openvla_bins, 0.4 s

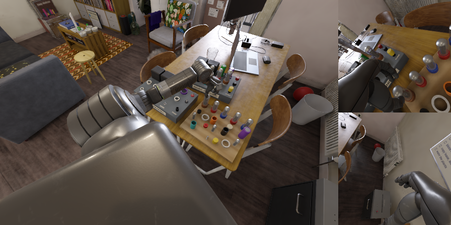R 597 40 112, 0 58 81, 85 -44 31, 96, tips 15 -12 123, 21 106 124, 4 106 125, -13 107 122, -28 104 102. L 237 -104 764, 1 58 81, -85 44 -30, 42, tips 15 -18 124, 24 -76 125, 7 -76 125, -10 -41 66, -22 -39 60. Base. Head 58 54. Camera 1452, 0 -58 -82

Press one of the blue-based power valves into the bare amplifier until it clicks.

128 128 128 128 128 128 255 128 128 128 128 128 128 128 128 128 128 128 128 128 128 128 180 162 112 128 126 129 114 128 128 128 128 128 128 128 128 128 128 128 128 128 128 128 128 128 128 128 128
